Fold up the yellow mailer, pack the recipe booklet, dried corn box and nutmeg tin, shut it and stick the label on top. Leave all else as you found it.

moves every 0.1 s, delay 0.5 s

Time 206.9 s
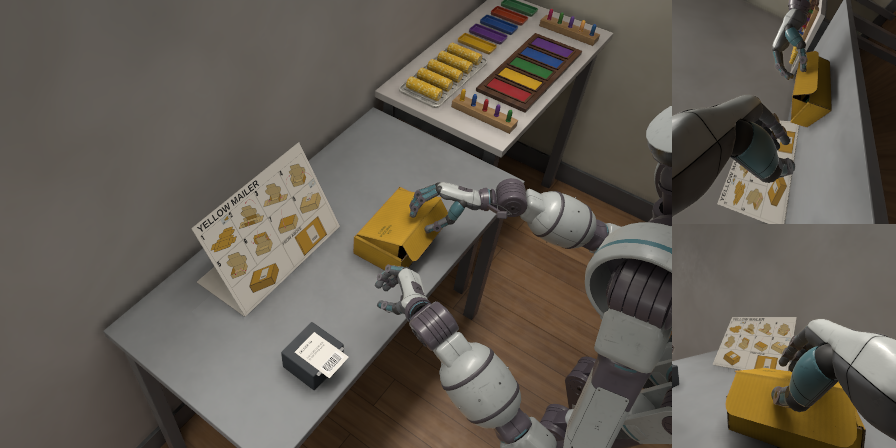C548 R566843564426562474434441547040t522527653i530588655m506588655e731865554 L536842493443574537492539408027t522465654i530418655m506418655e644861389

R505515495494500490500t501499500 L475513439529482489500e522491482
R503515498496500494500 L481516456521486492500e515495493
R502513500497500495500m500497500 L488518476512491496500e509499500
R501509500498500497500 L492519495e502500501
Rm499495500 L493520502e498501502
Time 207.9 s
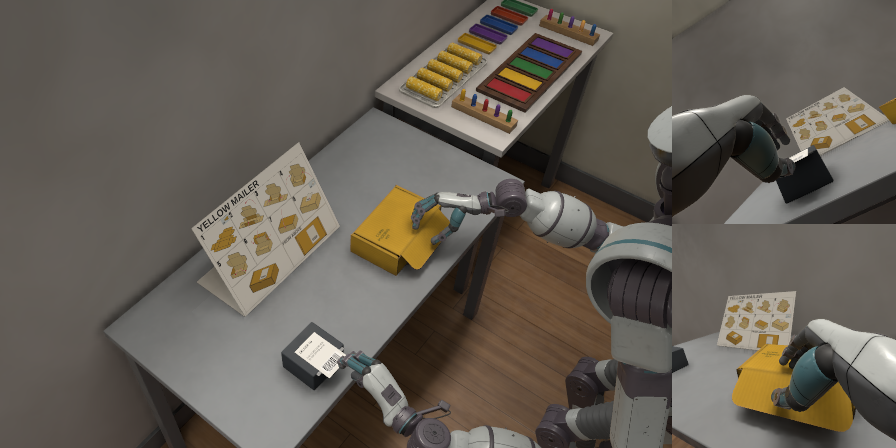C548 R570852562439571464424463554048t521525653i530591655m507595654e730865554 L517853449440553560541585467027t522465654i530418655m506418655e667860385

R502501499503501497500t500497500i499504500m498494499 L503482501
R505496497507503497500t501499500i500502500m498493499 L507467501500500499500t500501500i500499500
R509495494512504498500t501496500i500504500m498496499 L510467505t500505500i500496500m500496500
R511496491516505501500t500493500i500506500m499503499 L509476512499502499500t500508500i500493500m500493500
R512505489520507506500t500493500i500506500m500510500 L505487529496506497500t500511500i500490500m500490500
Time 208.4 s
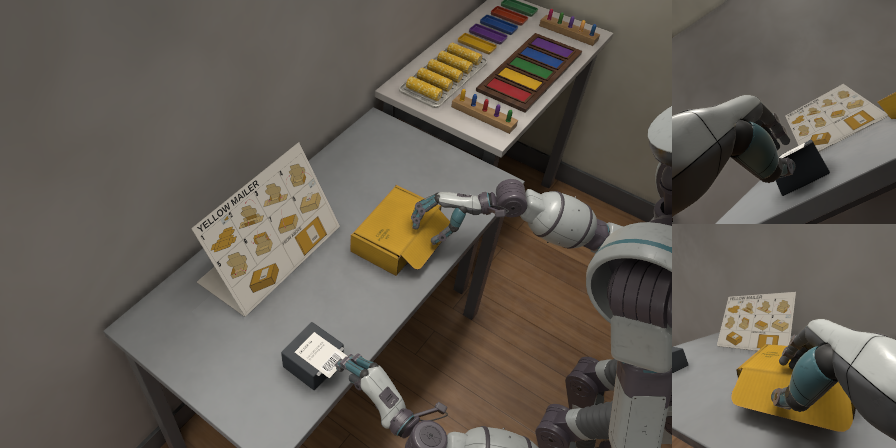C548 R570852562439571464425462554047t521525653i530591655m507595655e730865554 L516856450440553560541585467027t522465654i530418655m506418655e667860387

R511513488523508510500t500501500i500498500m501504500 L501493545493510494500t500511500i500489500m500489500
R507518489522508511500t501500500i500499500m501504501 L498497558490513491500e439483473
R503517492519508510500t500497500i500503500m501504500 L496497565488515489500e429493495
R500516497516507509500t500493500i500508500m501509500 L493497569487517489500e421496509
R497515500513506507500m500508500 L492497568487518489500e414490514
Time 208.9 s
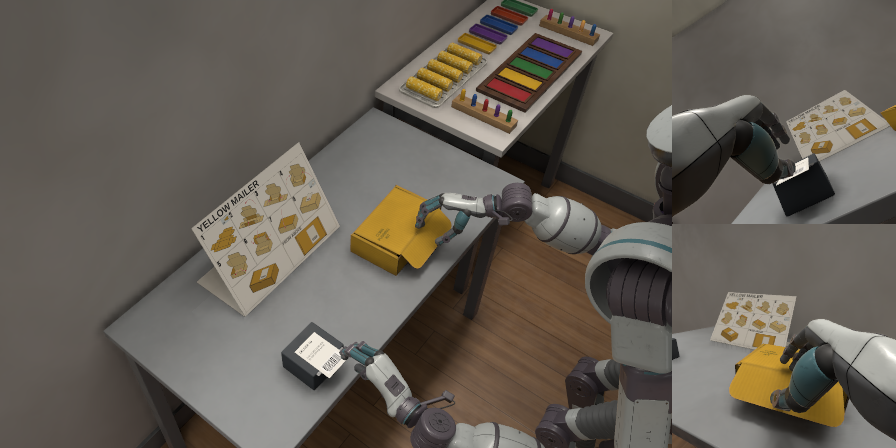C548 R573851560437576482428452550056t521519653i530597655m504593654e734867542 L520844453441554560542584465037t522471654i530413655m506413655e663853372

R493511503508504504500m500507500 L490496563487519490500e413484519
R490507506503502502500 L488496556487519492500e413478521
R488502508t500502500i500498500m500498500 L486496550488519494500e416470520
R490500508t500504500i500499500m500499500 L487498544488519495500
R492496506t501511499i500494499m500496500 L487496540489518495500e439481539
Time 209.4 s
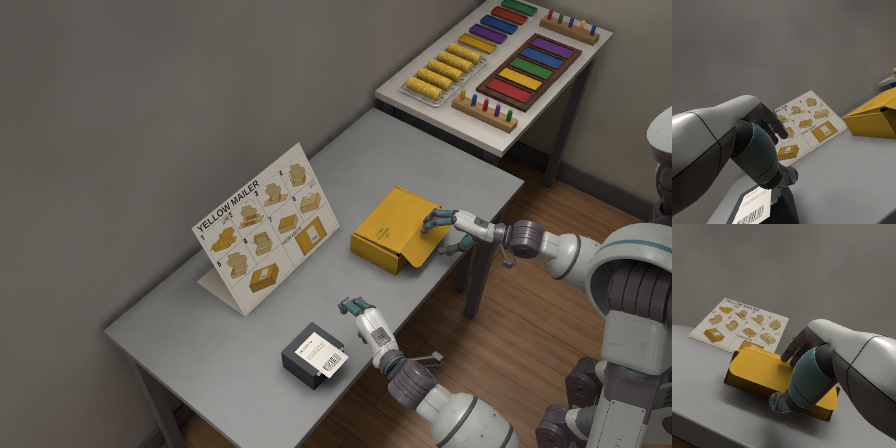C548 R576857558425565514444427539065t521515653i530601655m506601654e740869516 L519843481464571560543570442056t521480654i530404655m506404655e636848367

R495495504t501518498i500490499m500495500 L487497539490518495500e454498559
R496489503500500500500t501517498i500489499m500493500 L488497542490519496500e462506575
R496484503t499492500i500503500m500498500 L489497546489519497500e465504583
R496480504499499500500t499492501i500501500m500499500 L489497550488519499500e468499591
R497477504497498500500i500500501m500497500 L491498555488520499500e469489592
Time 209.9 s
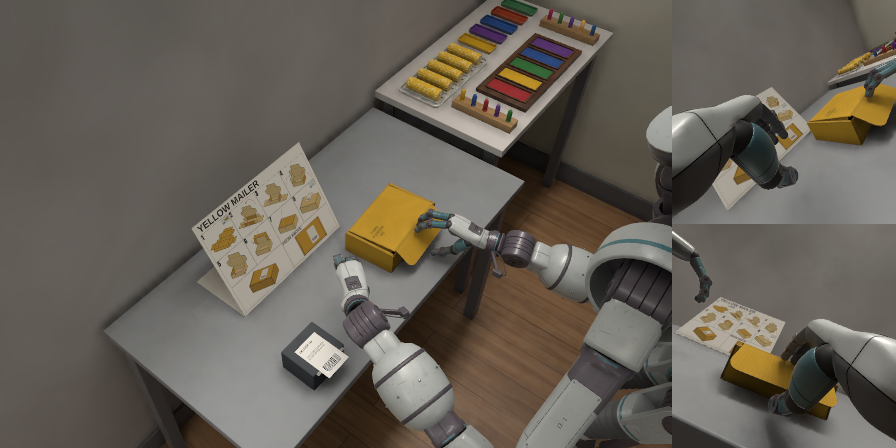C548 R571859561423561522448422536069t521515653i530603655m506606654e734870510 L514842510495588547525547415056t521480654i530404655m506404655e588835381

R498472504495496500500m500495500 L494500561488520500500e467475587
R499469504493493499500 L495501565487520502500e467463581
R498467505491492499500i500497500m500495500e497496563 L498503565488519503500
R495466508490493498500i500495500m500495500e491494564 L505504563490516503500
R491466510490493498500 L515507559492513503500
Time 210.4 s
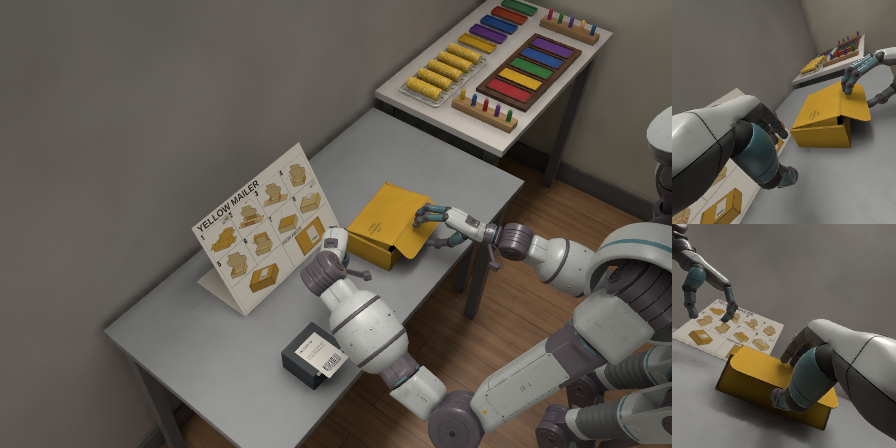C548 R569852563424561521448423536059t521519653i530597654m506601654e731870515 L509842532513595528497529404056t521480654i530404655m506404655e570835423

R488465511490494497500m500496500 L527510557494510503500
R489471509489494496500t500506500i500497499m499500500 L536514556495508503500
R495481505489494496500t501516498i500491498m500497499 L539519556496506503500
R505492500489495495500t502526495i500485496m500494498 L534520549497504502500
R516500492488495495500t502526494i500485496m500493498 L524521533499502501500
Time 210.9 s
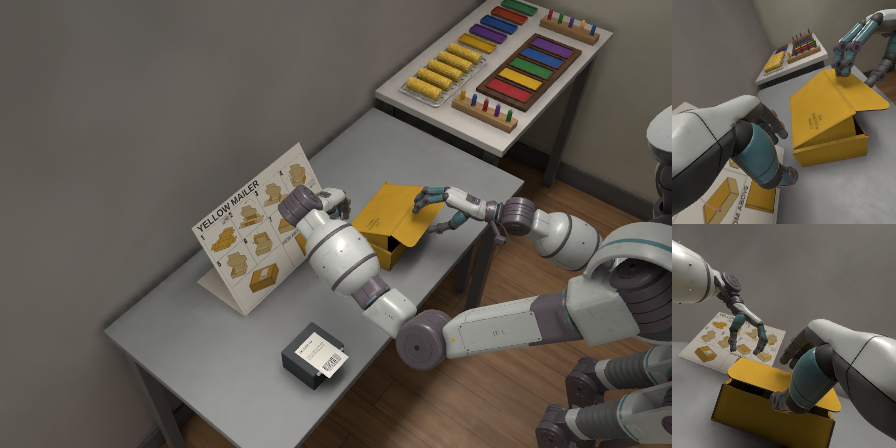C548 R567836564424564504442429541053t522519653i530591655m506593654e727868543 L508843564517599504465509407056t521480654i530404655m506404655e558818461

R519497489484495492500t499495501i500508501m500500501 L513520515500501501500
R509489495479496486500t498486504i500513503 L508521501
R494482504477497481500 L508527495
R482488514479498478500 L506528493i500497501
R477497518483499479500 L506531492
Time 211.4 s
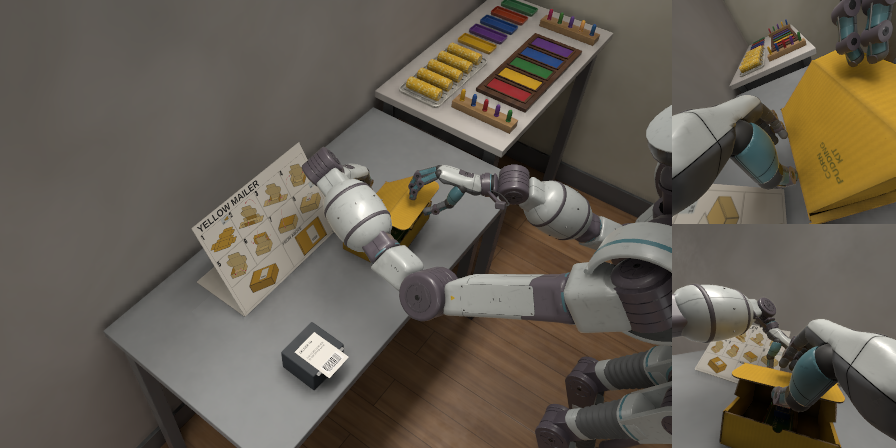C548 R565827566430569484433442547025t523537651i530578652m506587653e722864559 L525852590513599493453500412056t521480654i530404655m506404655e564814483

R476500519487500482500 Li501496502
R479500516491500487500 L504530494t503500500i502495503
R486499511496500493500 Lt503500500i502494503
hold
Lt503500500i501493503
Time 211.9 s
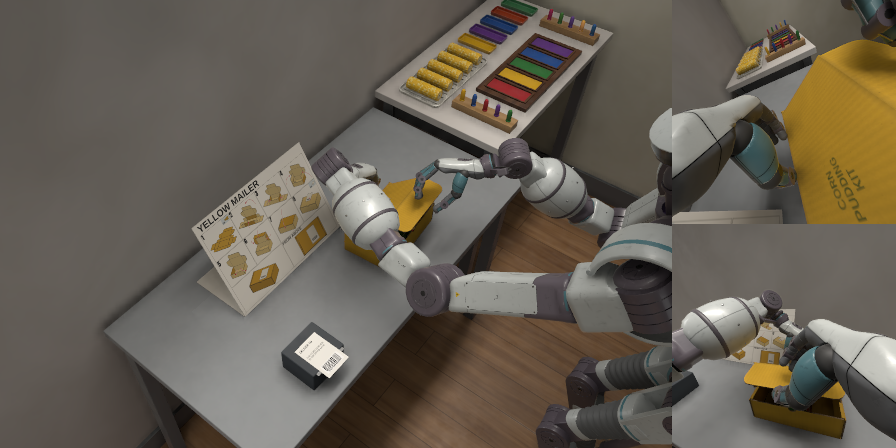C548 R567822565452575455419482556040t521528653i530588654m506588654e704857572 L528855593513599497453504412055t520480653i529407653m506404655e566817482

Lt503500500i501493503
Li501492502
hold
R496502504 Li500492502
R494502505 Li499492502
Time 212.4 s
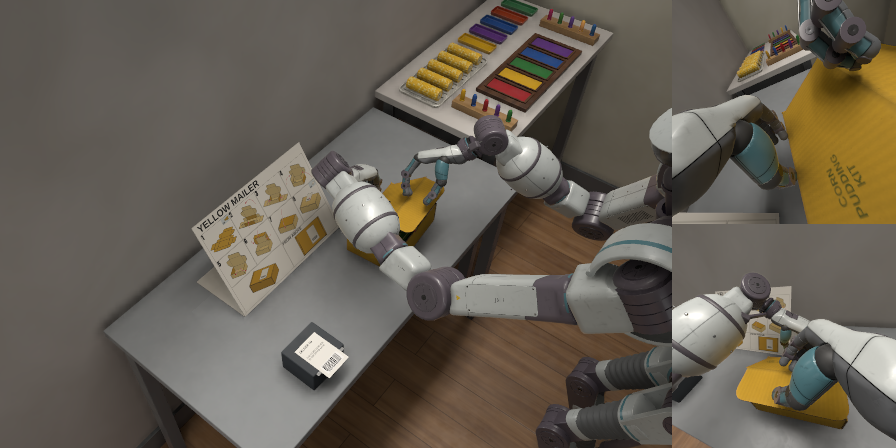C548 R561822569464577447418500557041t521527653i530588654m506589654e694853576 L529855592515599499453506412055t521480653i530407654m506404655e566818481

R494502505 Lt501502501
Lt501502500
Lt501503500i498493501
hold
R497502504
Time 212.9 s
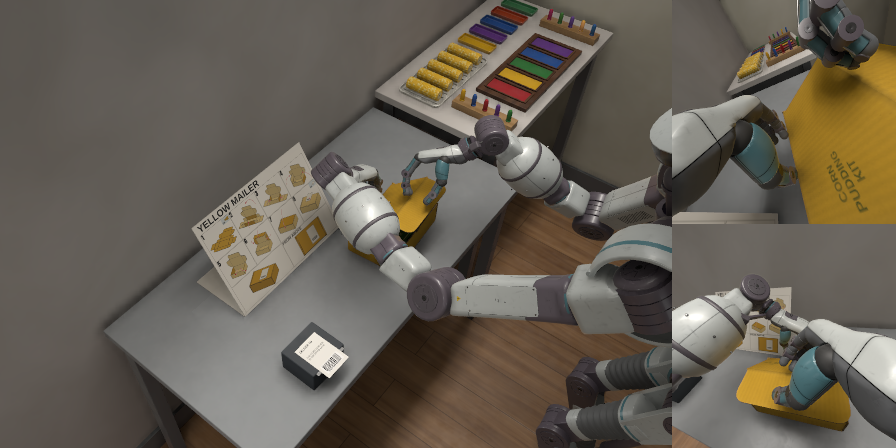C548 R561822569463577447418500557041t521527653i530588654m506589654e693853576 L529855592516599499453507412054t522479653i531405655m506404655e566818481

R497504504501500501500 Li498494501
R497509506505498507500 L500527497i497494501
R498514507509497514500 L500524497t501502501i497495501
R500516507511498518500 L500521498
R501515504512499518500 L500518498i497496501
R501513501511499518500 L500516498t501502500
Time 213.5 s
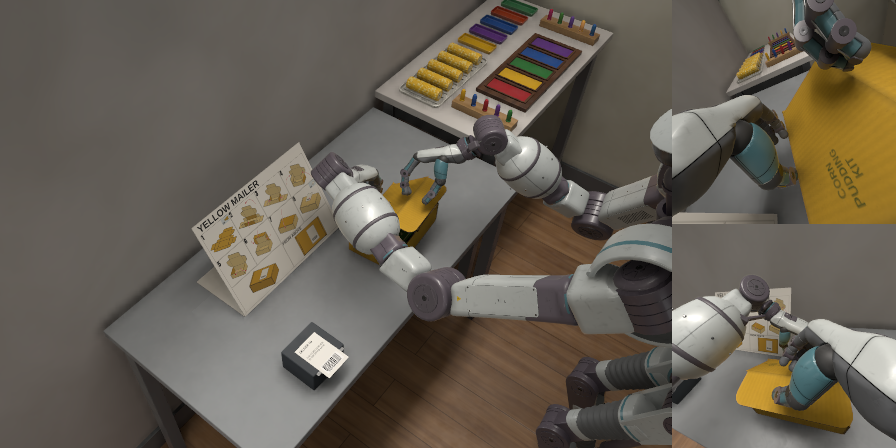C548 R560822569463577447418500557041t521527653i530588654m506589654e693852577 L529855592516599499453507412056t522480653i531403655m506404655e566818481

R501511500511499517500 L499515498i498496501
R502509499510500516500
R502507499511500517500 Li499497500
R503507498511500518500
R503507498512500519500t499501499 Li499498500
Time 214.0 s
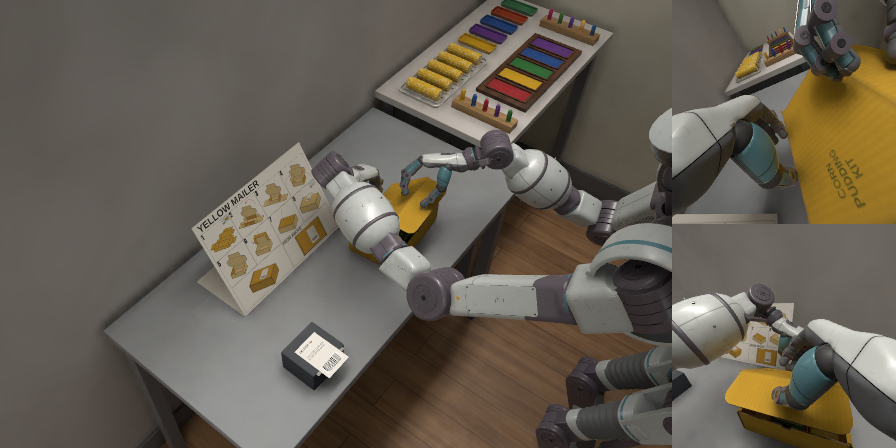C548 R560827571446573459420470552041t522527654i530589654m506589654e709859570 L530855591515599498452505412057t521481654i529402655m506404655e566818481

R503506498513500520500 Lt502500500
R503506499513500521500 Li499499501
R503507499513500522500 Lt502499500
R503508499513500521500t498500500
R503508499513500520500t497500500 Li499500500
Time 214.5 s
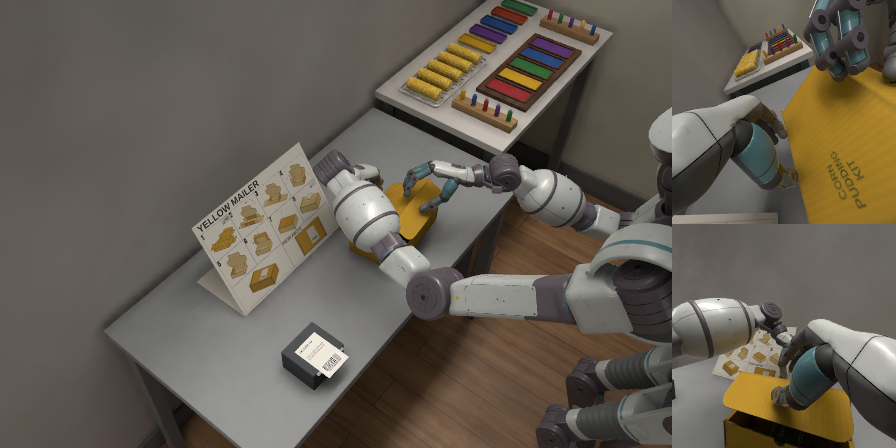C548 R561829570426561471434438542041t522527654i530589654m506589654e724862564 L530854591514599496452504412058t521482653i529402655m506404655e566818481

R502507500512500519500
R501507500511500517500t496499500 Lt502498500
R500506500509499514500 Li500501501
R499505501507499510500t496497501
R499504501505500507500t496497501
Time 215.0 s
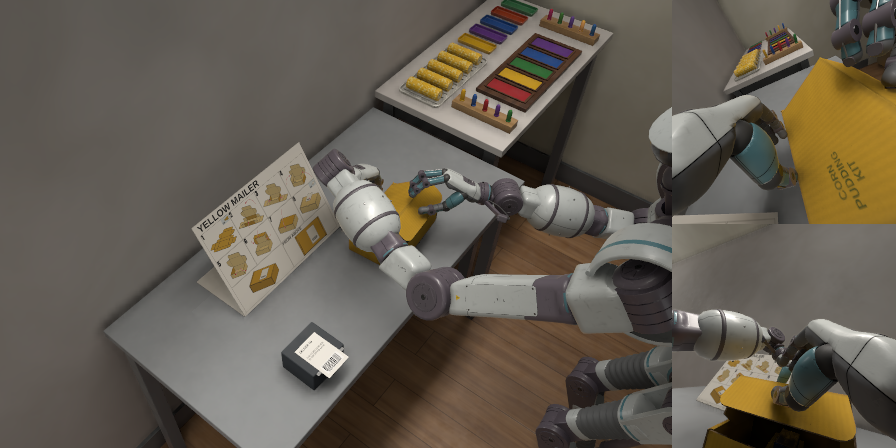C548 R564829569408535483461411525040t523528653i530589654m506589654e735857572 L530854591514599497452504412058t521481653i529402655m506404655e566818481

R497504502502500503500 Lt502498500i500502500
R496504503499500498500
R494503505495500492500t496496500
R493504505492500488500
R491505506490500484500 Li499502501
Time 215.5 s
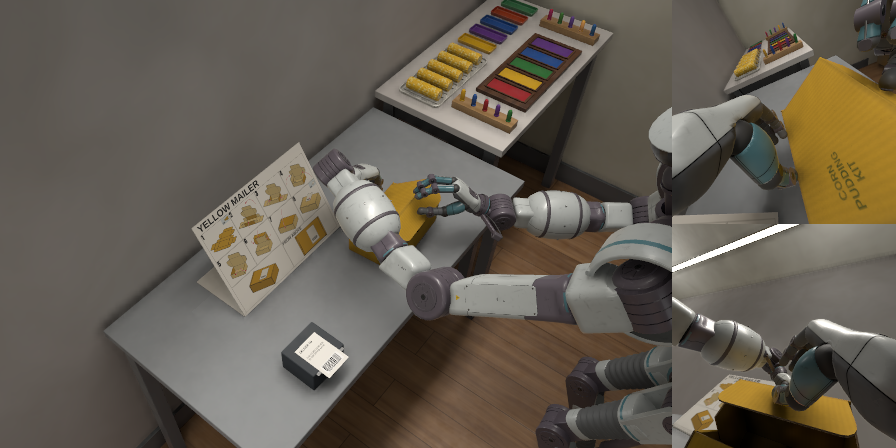C548 R565829568402514487485402510039t522529653i530589654m506589654e734854578 L530854592514599496452504412057t521481653i530402655m506404655e566818481

R490506507488500481500t496495500 Li499503501
R489506508487500479500
R489506508487501479500
R489506508487501481500 Li500503500
R489508508488501483500t496499500
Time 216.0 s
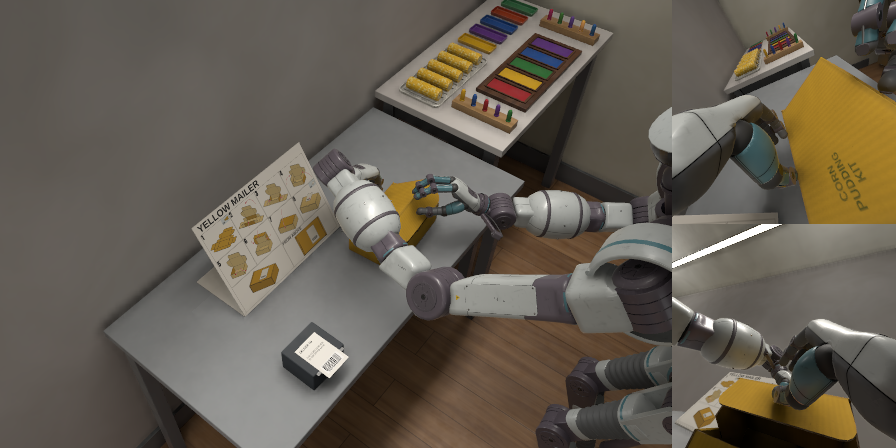C548 R564830569404523485475405517039t522529653i530589654m506589654e735855576 L530855592514599496453504412057t521480653i530403654m506404655e566818481

R489509508490501485500
R488509508492501486500t496503500
R488509509494501489500 Li500504500
R489508508495500492500t497506500
R493508506498500495500t497508499
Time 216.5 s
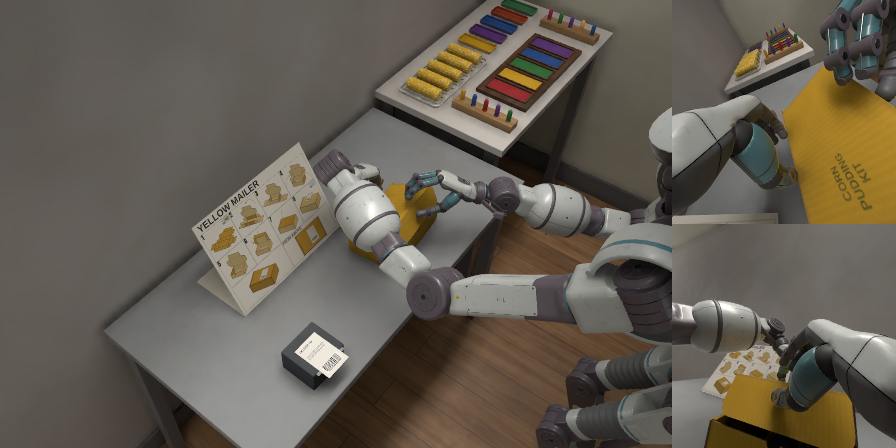C548 R560834571417550476444425536045t521523653i530589654m506589654e727861565 L530854592514599497453504412056t521480653i530403655m506404655e566818481

Rt497510499
R495504503501501500500t496511499
Rt495511499
Rt495512498 Lt503500500
Li500505500
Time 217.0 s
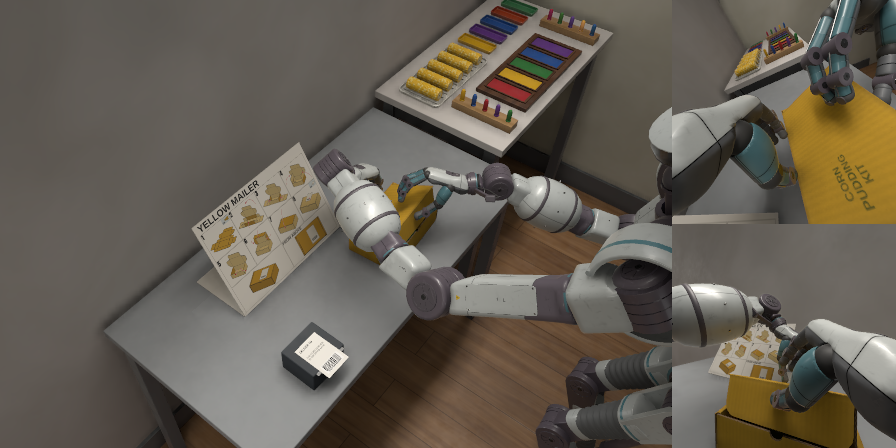C548 R557837573428562469431442544048t521520654i530589654m506589654e720862564 L530854592514599497453504412056t521480653i530403655m506404655e566818481

R496503503t495511498 Li501505500
hold
Rt495510498
hold
Li501505501
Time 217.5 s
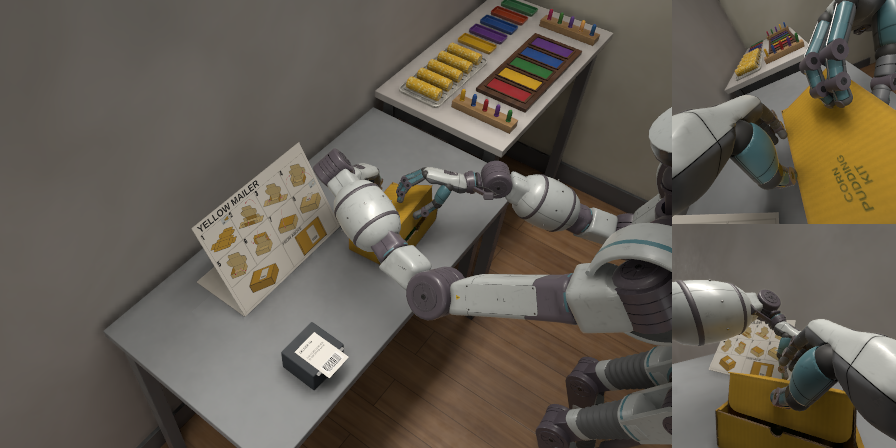C548 R557837573429564469430444545043t522525654i530589654m506589654e719862564 L529854592514599497453504412056t521480653i529403654m506404655e566818481

Rt495508499 Lt504500501
Rt494507499
L500516495i501505500
Rt494506499
R495504504499500499500t494506499 Lt504501500i501506500
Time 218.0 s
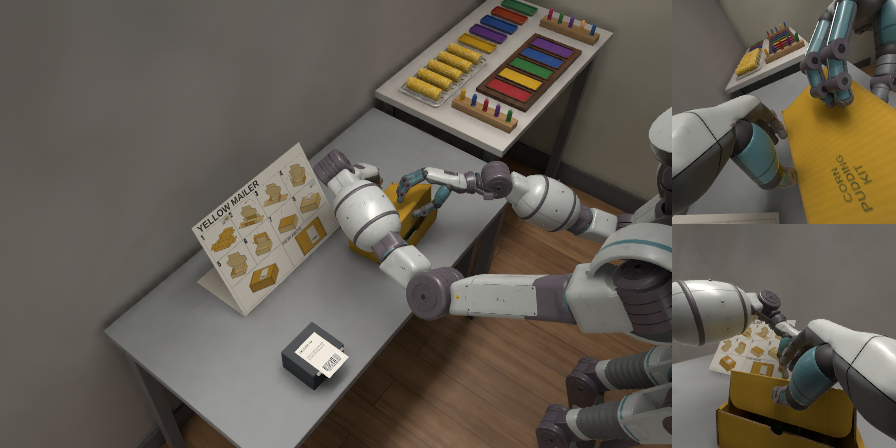C548 R557837573429564469430444545039t522529653i530589654m506589654e719862564 L529855592514599497453504412056t521480653i529403654m506404655e566818481

R495507504496501495500t494505499
R495511505494501490500 Li501506500
R495514505493501488500 Lt504501500
R497514504493501489500t496504499
R500513501
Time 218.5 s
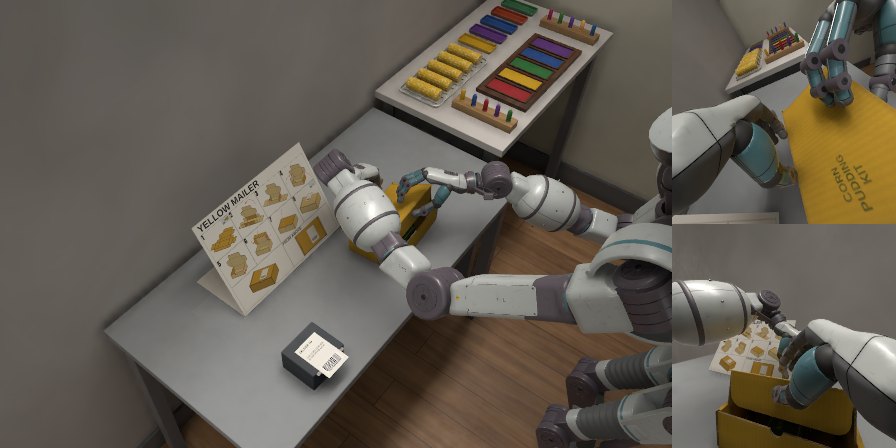C548 R557837573429564469430444545039t522529653i530589654m506589654e719862564 L530854592514599497453504412056t521480654i530403655m506404655e566818481

R504513497500501499500t498503499i500501500m499500500
R509514494503500503500m499499500
R511514492504500504500t500504499i500502500m499499500
R509516494502500502500t501505499 Lt503500500
R506517495499500499500t502502499m500496499 L498510496t502500499
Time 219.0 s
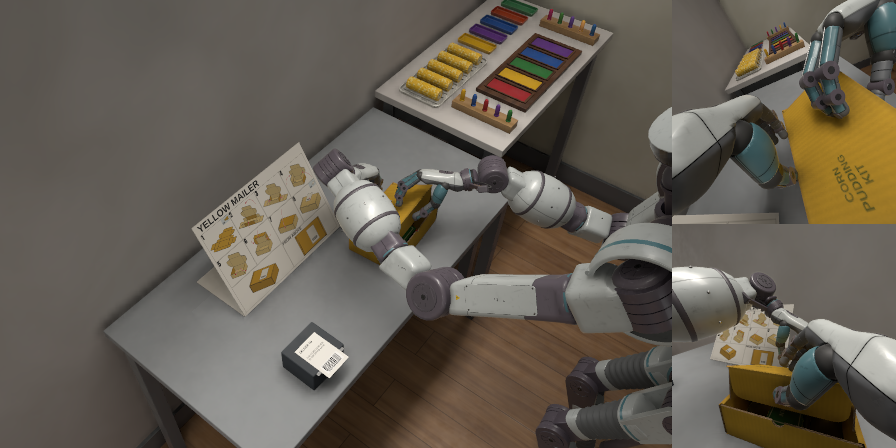C548 R557842573440570462423462551041t519527653i530589654m506590654e714862564 L530854592514599497453504412056t522480653i531404655m506404655e566818481

R503517497497500497500t503497500m500495498 L497495496i499505499
R501516498497500496500t503495501 L495482492497498502500t500497500m500503500
R501513499497500496500m500495499 L490473481500495501500t498496501i499504500m500506500
R501508499498500497500 L484474464504491500500
R501506499m500496500 L477482444507486498500t498496500m500504500
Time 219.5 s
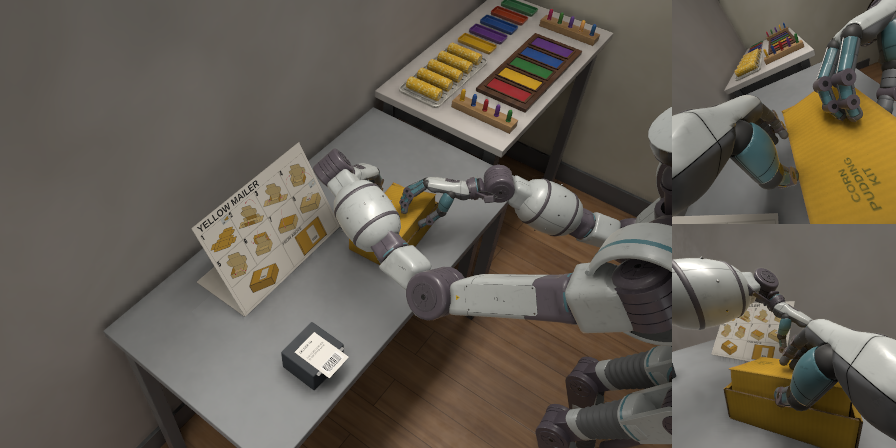C548 R562847571437569465425457550042t518529653i530590654m506594655e721863560 L530855592514599497453504412056t523481653i531404655m506404655e566818481

L474488433510483497500t500495499i500503499m500502499
L477494432511482498500t500499500i500501500m500501500
L484497436511483500500t500497500i500504500m500504500
L492498437511484502500t500496500m500504500
L497499436512484503500t500495500i500505500m500505500
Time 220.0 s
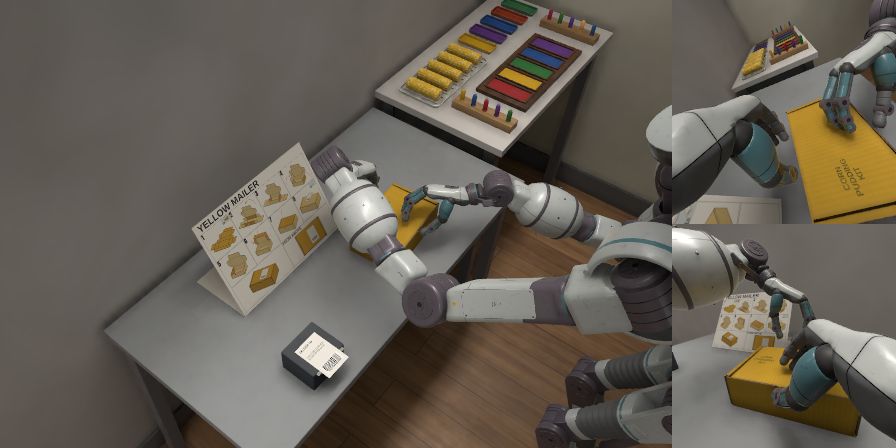C548 R563853570441571462423463552045t521525653i530591654m506591654e723864559 L526846585513599498459503409048t522477654i530410655m506408655e564819474

L500500435513484504500t500495500i500505500m500505500
L502500435513484505500t500496500m500504500e541523423
L504501436513485506500m500501500e544518424
L505501438513485506500t501487497i500508498m500504499e555522439
L504502437513484505500t500498500i501500500m500501500e566526453
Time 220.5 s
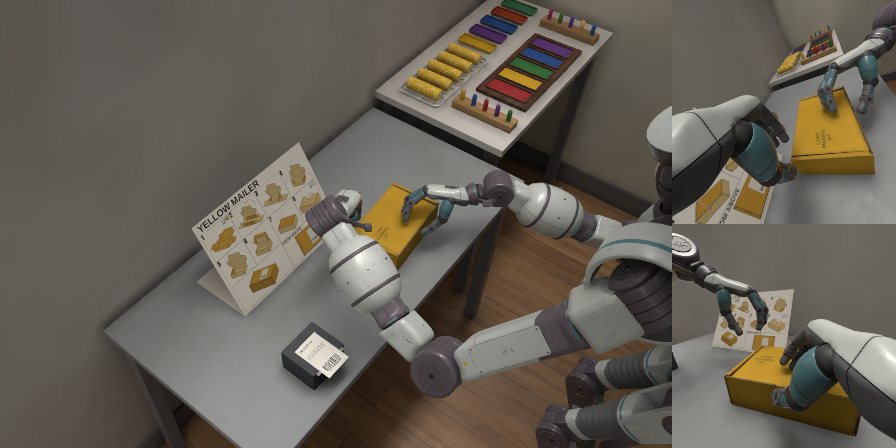C548 R563853570441571462423463552045t521525653i530591654m506591654e723864559 L517841551509597522489523403038t522472653i530414655m506413654e572839430

L503502435514483505500t500495499i500504499m500503499e572524460
L501505430514482505500t499505501i500496501m500499500e577520463
Rm499497500 L501508426515481505500e584519470
L500509421516479506500e589517480
L500512419517479506500e590514491
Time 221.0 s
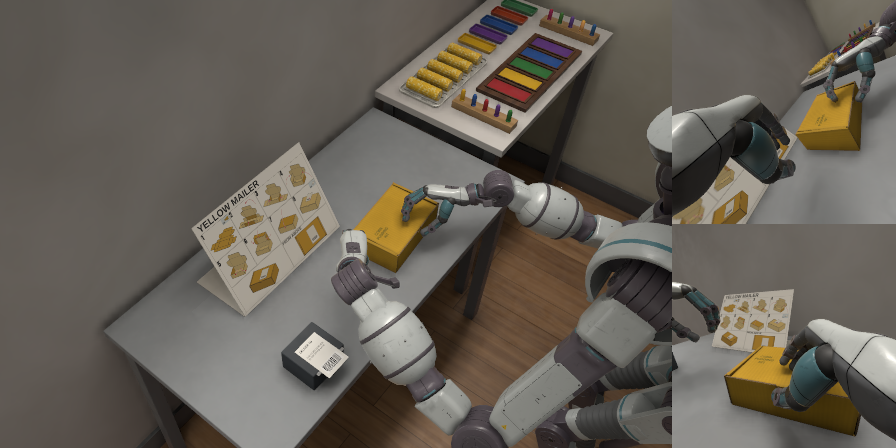C548 R563853570441571462423463552045t521525653i530591654m506591654e723864559 L518840520491589544511545412022t522462652i530422654m506419654e598851398

R500504499 L500514420516479506500e585512504
Rm499496500 L499516426515480506500e574509513
R500504499499500498500 L499518436513482505500e558502506
L499518448511485504500e543497499
L499518465507490503500e526496494
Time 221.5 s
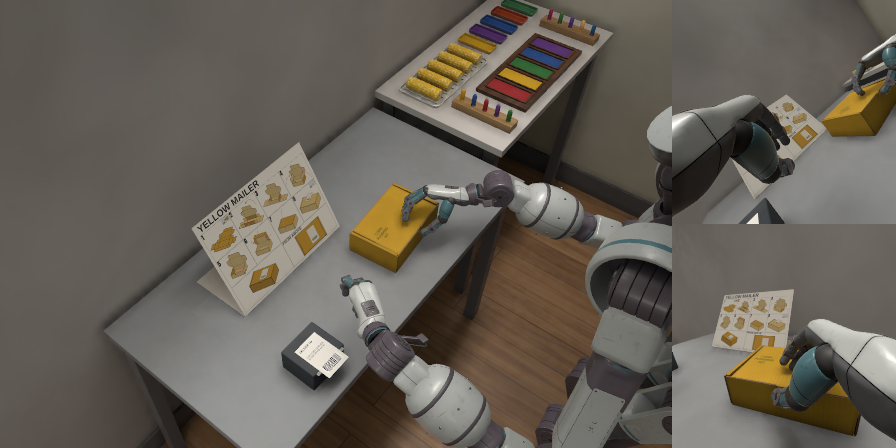C548 R563853570440571462423463552045t521525653i530591654m506591654e723864559 L518841484466573559532568434026t521465653i530419654m506418654e640860386

Rm500495499 L498519482504494501500e514497493
L495521495e503497493
L494521501e499500500
L496514502e499501504
L499506501e500501503
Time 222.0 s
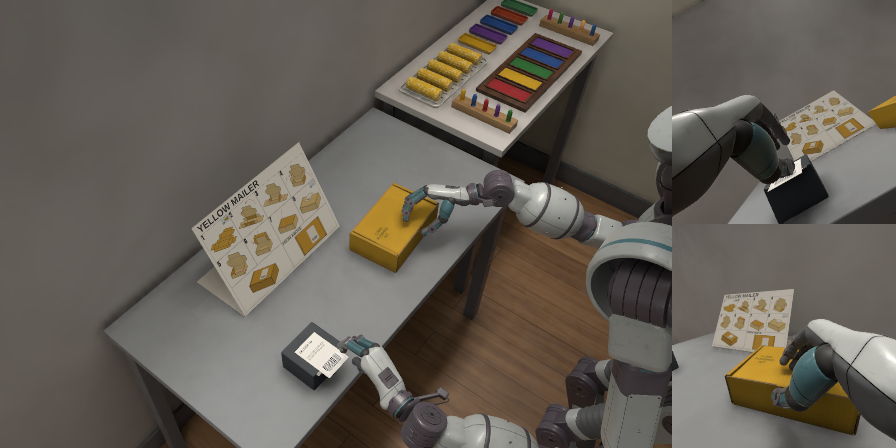C548 R563853570441571462423463552046t521525653i530591654m505592655e723863559 L518848452442554561541584464027t521465653i530419655m506418654e666861388

hold
L500501500
R500502500t500502500i500499500 L498501501
R502492502t500506500i500496500m500493499 L493501505
R505480505t500509500i500492500m500490499 L487501510e487502502
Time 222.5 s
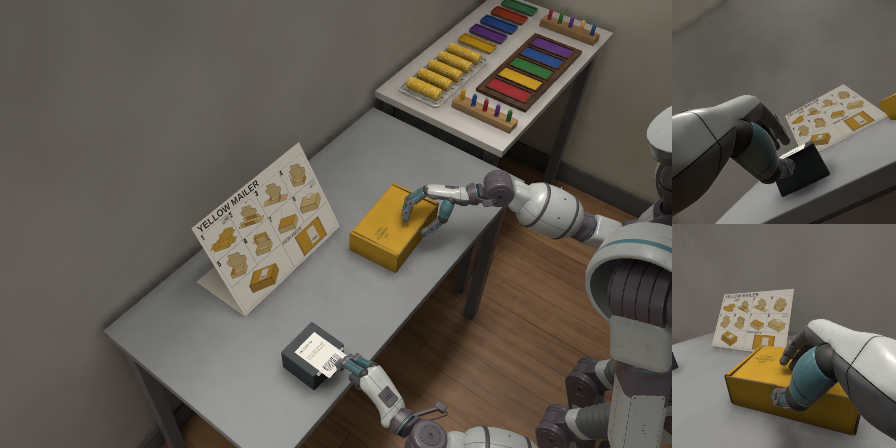C548 R563853570441571462423463552046t521525653i530591654m506592655e723864559 L516856450440553560541585467027t521465653i530419655m506418654e667861388

R507474511502497499500t500511500i500490500m500490500 L482502515e481503504
R507478518504493499500t500511500i500489500m500490500 L480504516e479504506
R505483529509485498500t500501500i500499500m500501500 L482504515e481504507
R503485539513477496500t501504499i500497500m500499500 L486503513t500499500i500501500m500501500e486503505
R502485546517471495500t500501500m500498500 L492503507t500496500i500505500m500504500e493501504
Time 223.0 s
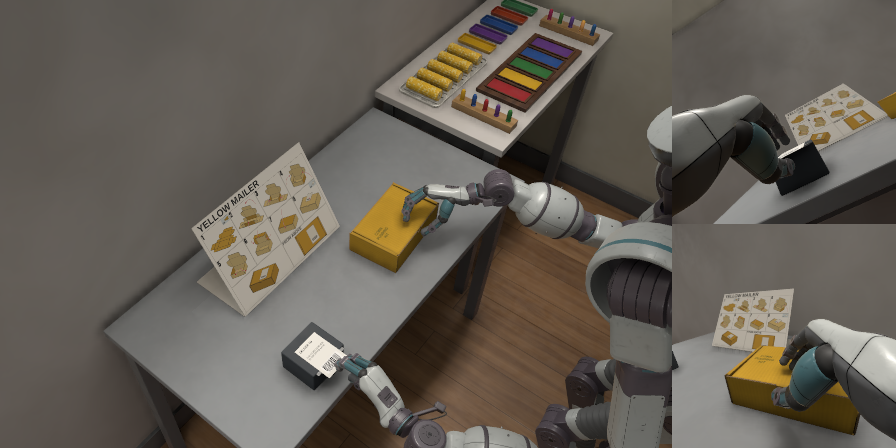C548 R563853570442572462422464552042t521527653i530589654m506589654e723863560 L515857451440553560542585467027t521465653i530419655m506418654e666861388

R502487548519467494500t500504500i500496500e482439575 L498504501e500501503
R502487547520466494500i500496500m500495500e471447556 L503505497t500496500i500505500m500504500e504501502
R501488544520467495500i500498500m500499500 L504504496t500497500i500505500m500504500e506501501
R501489537517472496500 L503501497t500497500i500505500m500504500e504500499
R501492529513478496500t500501500i500499500m500499500 L501498499t500497500i500505500m500504500e501499498
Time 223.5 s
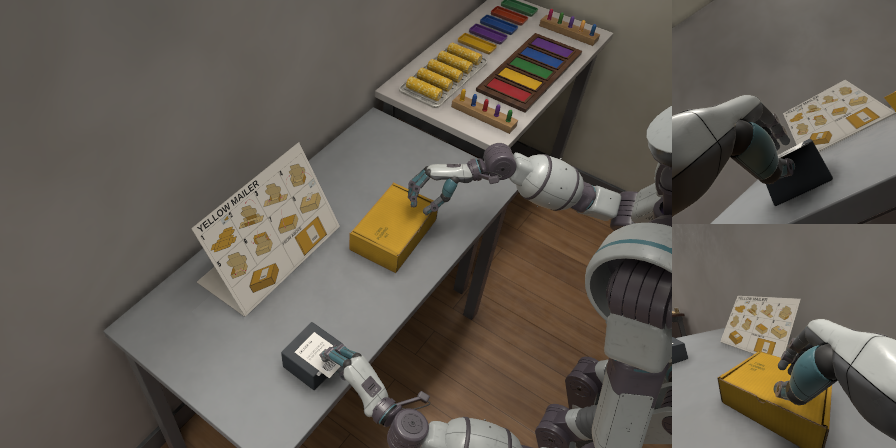C548 R567842583454580461411462526021t522538653i530579654m506580654e722844593 L506858458440553560541585467026t521465653i530419655m506419654e655863391

R500496517507487497500t500505499i500497499 L500494500t500497501i500505500m500504501e499498495
R500498507t500501500i501500500m500501500 L500491500t500497501i500500499m500504501e499497493
Ri500500501m500499500 L501491499t500496500i500498500m500505500e499497493
R500499500 L501491499t500494500m500506500e499498494
Rm500499500 L500494500t499494499m500506499e499499496
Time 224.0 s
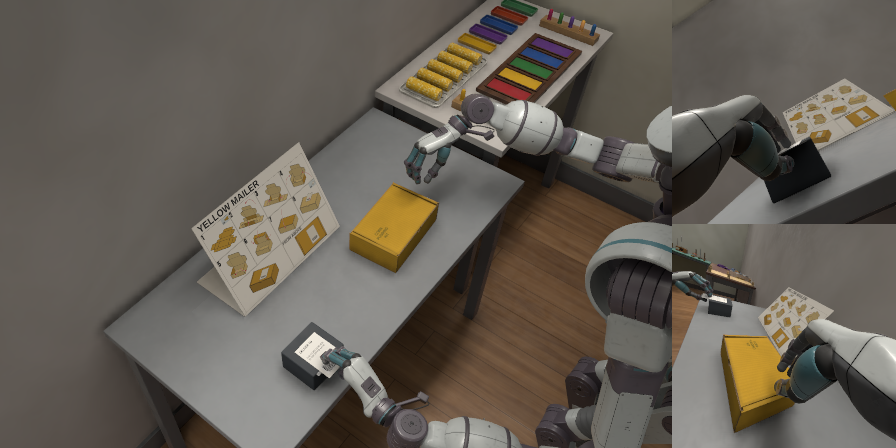C548 R568838603478593472410469469014t521541653i530575654m506576654e710826611 L506859458440553560541585467014t522460653i530426655m506425654e657863392

R499501500500499500500t500499500i500500499 Lt499495500m500504500e499499498
Ri500500499 L499498501t500499500i500501500m500501500
R500500500 L500496500t500495498i500504499m500501499
L500487501t500494498m500502499
L499476501t500493498i500505499m500503499e493492482
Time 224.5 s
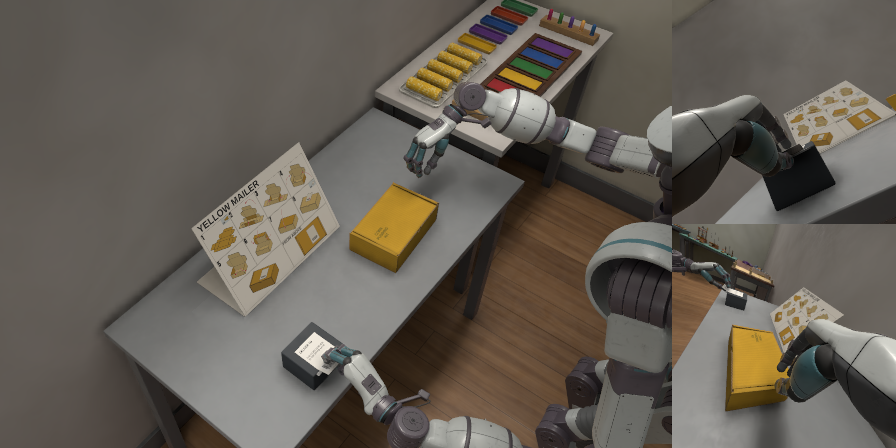C548 R568836607483596476413474457012t521542653i530575655m506575654e705822614 L507855457440553560541585466005t522455653i530427655m506431655e656862389

L500466500m500504498e490488473
L503464498t501494498i500503499m501505498e491484468
L504465497t501494498i500504498e492484470
L503469497t501493498i500505498e492485475
L502481498e496491486
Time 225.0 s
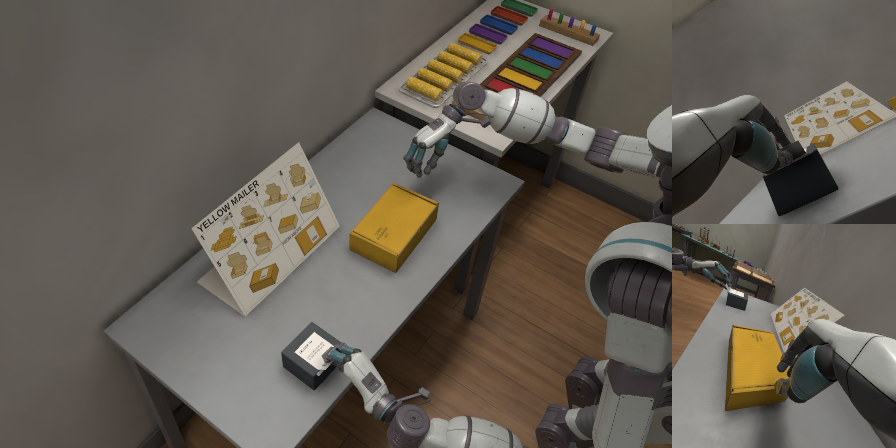C548 R568837608483596476414474456012t521541653i530575654m506575654e704822614 L506851458440553560541585466000t521451653i530430654m505433655e654860384

Le499497495
hold
hold
hold
hold
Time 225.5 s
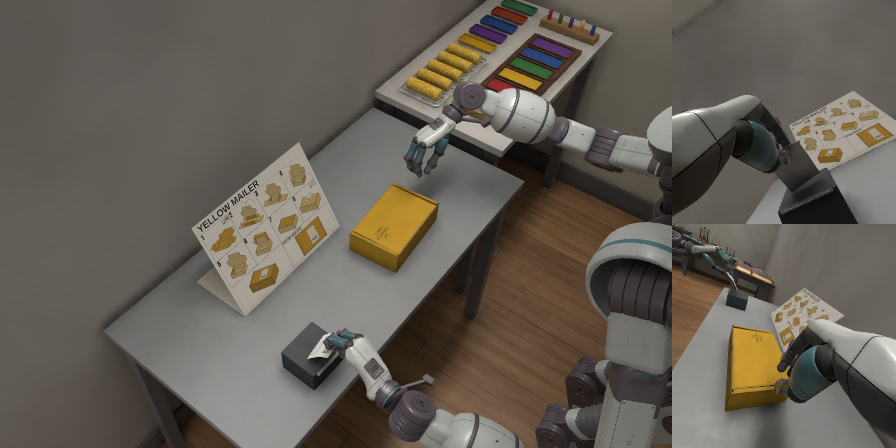C548 R568836607483596476414474456012t521541653i530575654m506575654e704822614 L508834456440553560542584466000t522450653i530431654m506435654e650852370

R501500499
R502500498
R503500497 L500501499
hold
hold
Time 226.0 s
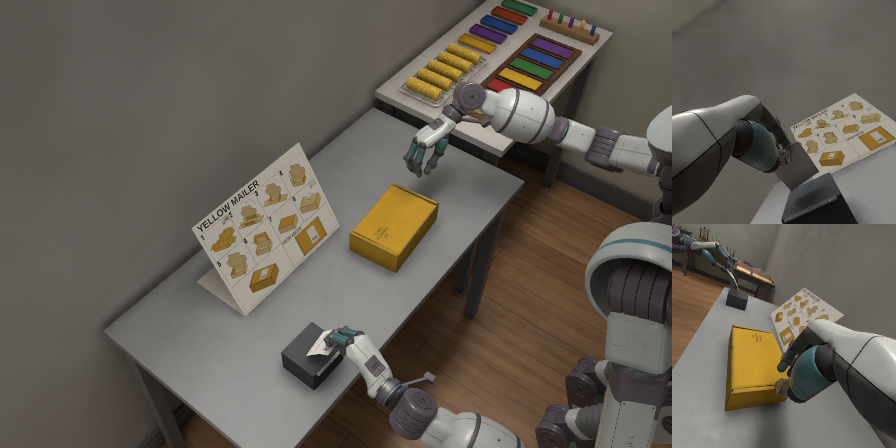C548 R568836608483596476414474456012t521541653i530575654m506575654e704822614 L508834457440553560541585467000t522450653i530431654m506435655e650852370

hold
L500499514500498499500
L500497529500497497500e488499499
L500494539500497496500e491518532
L499494542500497495500e498535565
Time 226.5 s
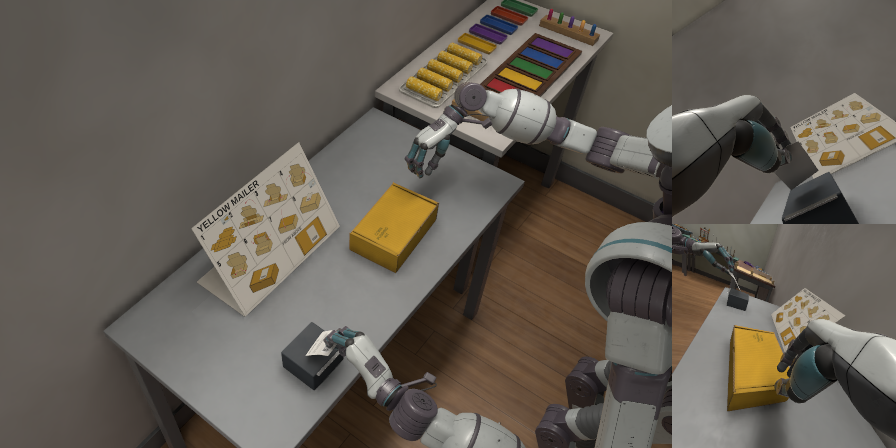C548 R569836607483596476414474456012t521541653i530575654m506575654e705822614 L508834456440553560541585467000t522450653i530431654m506435655e650852370

L498494548500496494500e499540586
L497494554500495494500e496533589
L498494559500495493500e491522576
L499492562500495493500e485512557
L501492562500495493500e482506545
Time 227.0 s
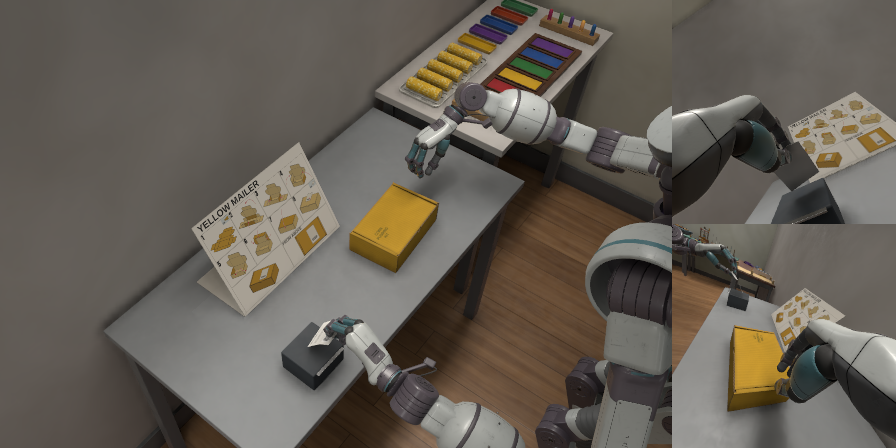C548 R569836606483596476414474456012t521541653i530575654m506575654e705822614 L508833465440555558545583468000t522450653i530431654m506435655e647854374

L503493562500495494500e482504540
L507494562500495495500e484502537
L510496560500496495500e486501534
L514496557500497496500e488500528
L519497553500498497500e489499520
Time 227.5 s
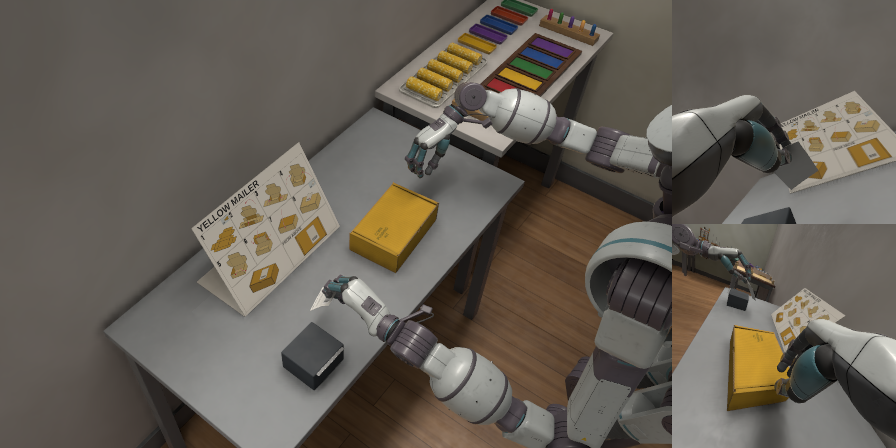C548 R569836607483596476414474456012t521541653i530575654m506575654e705822614 L506829497443562554558577473000t522450653i530431654m506435655e641869417

L525499550e491499512
L530500548e493499507
L536501549500500501500e492498504
L540502552e487497502
L542504553501500501500e481496502
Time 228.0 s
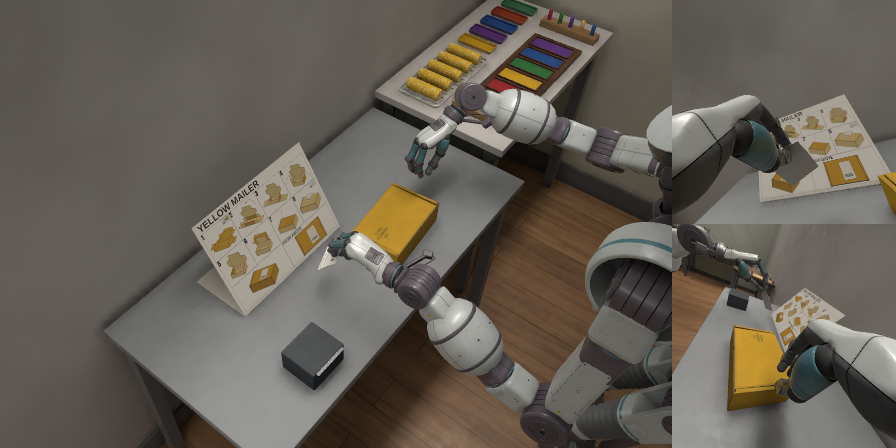C548 R569837607483596476414474456012t521541653i530575654m506575654e705822614 L511827527445567550566571478000t522450653i530431654m506435654e634869433

L542506551e476495503
L540506547501500501500e472493504
L537507542e470491505
L531508534501501501500e471491504
L525510526501501501500e480494504
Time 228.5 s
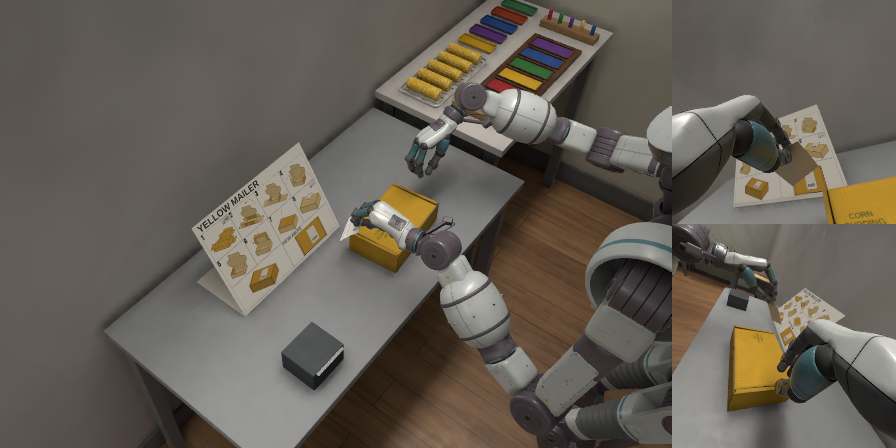C548 R569836607483596476414474456012t521541653i530575654m506575654e705822614 L528827553444567550566572479000t522450653i530431654m506435654e629868436

L521515520501501502500e485495502
L518520516501500502500e490496499
L514522510501500502500e498499496
L511522504501500501500t500493498i499506498e507503495
L509521499
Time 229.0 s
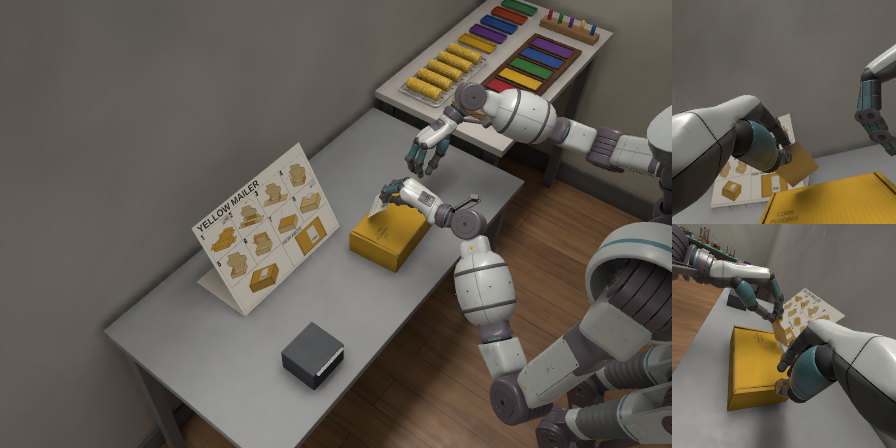C548 R569836607483596476414474456012t521541653i530575654m506575654e705822614 L545830574443565550565573480000t522450653i530431654m506435654e618865439

L508518496500500501500
L507516495501500502500i500505498
L507515495
L507513495501500501500
L506510496
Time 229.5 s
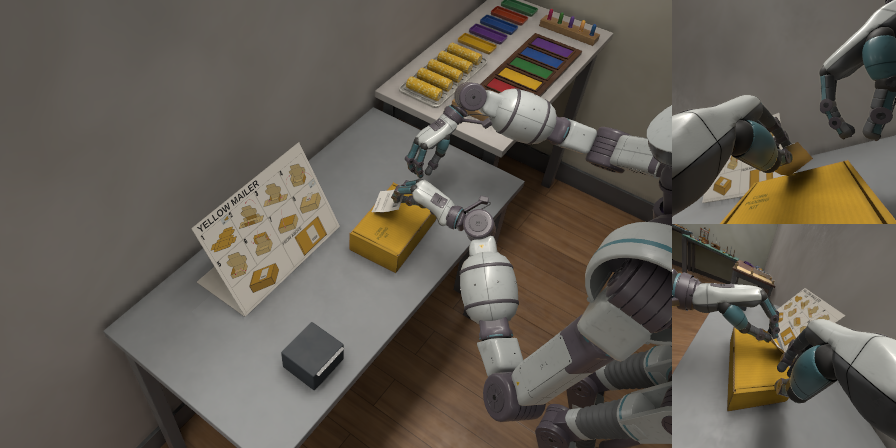C548 R569837607483596476414474456012t521541653i530575654m506575654e705822614 L554841581440562551563576482000t522450653i530432654m506436654e616865438

L504507497500500501500
L502503499
hold
hold
hold
